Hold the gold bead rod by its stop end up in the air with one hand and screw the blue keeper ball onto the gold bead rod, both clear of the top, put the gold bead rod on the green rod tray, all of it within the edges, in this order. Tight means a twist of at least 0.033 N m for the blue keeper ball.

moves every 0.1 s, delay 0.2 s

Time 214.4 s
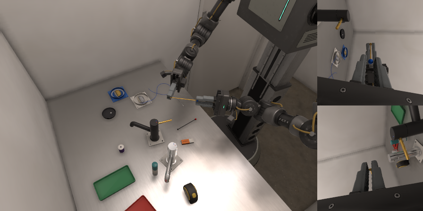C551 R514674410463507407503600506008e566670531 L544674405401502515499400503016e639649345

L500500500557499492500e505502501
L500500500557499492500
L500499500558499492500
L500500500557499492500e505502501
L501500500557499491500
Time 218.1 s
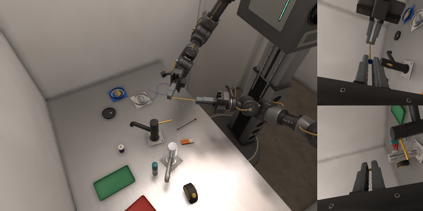C551 R514674410463507407503600506008e566670532 L544674405401501515501600499009e647653348

L500500500439501508500
L500500500440501508500e494497497
L500500500439501508500
L500500500440501508500
L500500500439501509500e493497498
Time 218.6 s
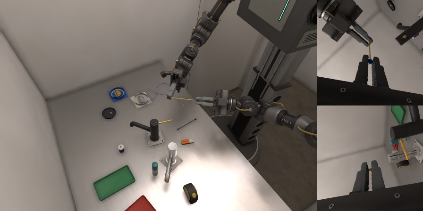C551 R514674409463507407503600506008e566670531 L544674405401501515487541410009e643651346

L501500500439501509500
L500500500439501509500
L500500500439500508500e494497499
L500500500439500508500
L501500501440501509500
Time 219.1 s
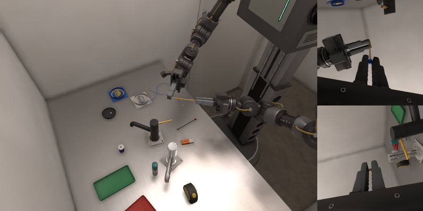C551 R514674409463507407503600506008e566670531 L544674405401501516486451414009e641650345

L500500500439501509500e493498498
L500500500439501509500
L500500500439501509500
L500500500439501509500e494497499
L501500500439501508500
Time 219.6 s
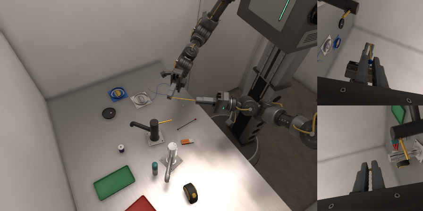C551 R514674410463507407503600506008e566670531 L544674405401502515498400498010e638649345

L501500500439501508500
L500500500440501509500e494497499
L500500500440501509500
L500500501443501508500
L500500500461501505500
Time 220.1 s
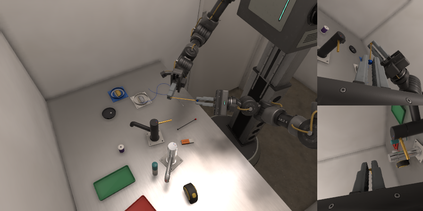C551 R514674410463507407503600506008e566670532 L544674405401502515512447584010e635647344

L500499500483501503500
L500500500496500501500
hold
hold
L500500500500500500521
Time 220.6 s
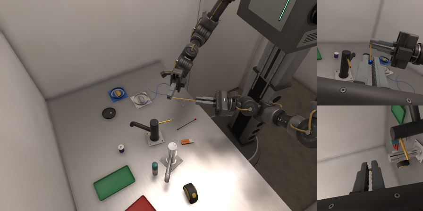C551 R514674410463507407503600506008e566670531 L544674405401501515515499599009e634647344

hold
hold
hold
hold
hold
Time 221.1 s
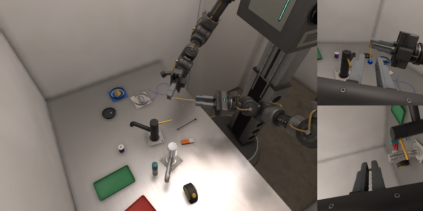C551 R514674410463507407503600506008e566670531 L544674405401501515515499599030e634647344

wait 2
L502499500
L504499500
L511500499e504498497
L521500497
R500498502501501500500 L528501496502499499500
R500496507503503498500 L529505497504497496500
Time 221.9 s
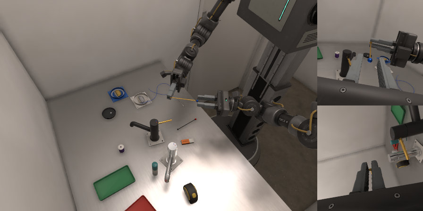C551 R514674410463507407503600506008e566670531 L548674404401502515515499599030e636646343

R499491514506507496500e508504508 L520512499509494492500
R498487523510511493500e510505510 L504520502515491488500e511516513
R497483530513514492500 L490526505519487485500
R496482534514516491500 L484530505521484482500
R496481535514517491500 L482531506522482482500e487525530
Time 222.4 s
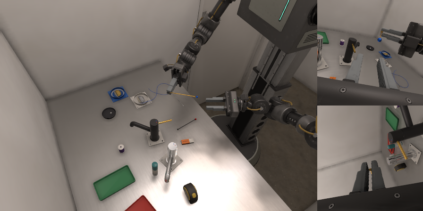C551 R514669417453521414513598517008e569671535 L554681404401515505502479598030e643651347

R497482534514517491500 L482532505522481483500e490526534
R498484529512515492500 L482532506522479484500
R499488521509511494500 L484530505520479486500
R499493512505507496500 L487525505517481488500
R499498506 L490518503512486491500
